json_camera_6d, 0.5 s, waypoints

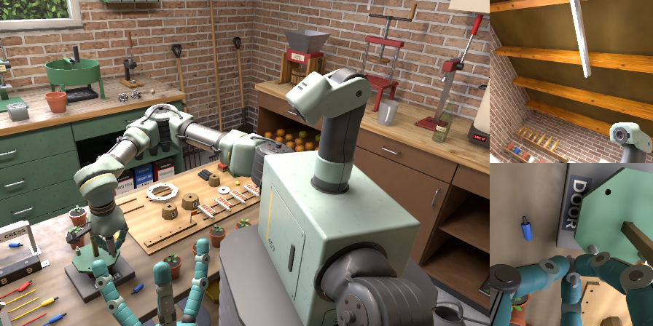R -358 230 945, -7 80 60, -39 -58 72, 6, tips 0 -11 146, 10 5 146, -10 6 146. L -116 130 457, -16 -99 6, 32 -11 -94, 142, tips 0 82 147, 71 -41 147, -71 -41 147. Base. Camera 813, 5 -88 -48
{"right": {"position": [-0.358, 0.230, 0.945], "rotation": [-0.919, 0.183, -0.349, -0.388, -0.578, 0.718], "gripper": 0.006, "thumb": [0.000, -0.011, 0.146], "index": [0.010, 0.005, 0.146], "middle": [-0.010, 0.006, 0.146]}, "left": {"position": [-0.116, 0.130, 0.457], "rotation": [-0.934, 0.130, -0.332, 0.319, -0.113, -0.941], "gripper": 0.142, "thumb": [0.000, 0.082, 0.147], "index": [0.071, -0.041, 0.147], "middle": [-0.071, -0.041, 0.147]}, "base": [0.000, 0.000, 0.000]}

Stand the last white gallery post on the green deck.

{"right": {"position": [-0.426, 0.254, 0.938], "rotation": [-0.968, 0.077, -0.239, -0.234, -0.623, 0.747], "gripper": 0.000, "thumb": [0.000, 0.002, 0.139], "index": [-0.007, -0.004, 0.135], "middle": [0.007, -0.003, 0.135]}, "left": {"position": [-0.116, 0.131, 0.457], "rotation": [-0.934, 0.129, -0.332, 0.319, -0.114, -0.941], "gripper": 0.142, "thumb": [0.000, 0.082, 0.147], "index": [0.071, -0.041, 0.147], "middle": [-0.071, -0.041, 0.147]}, "base": [0.000, 0.000, 0.000]}
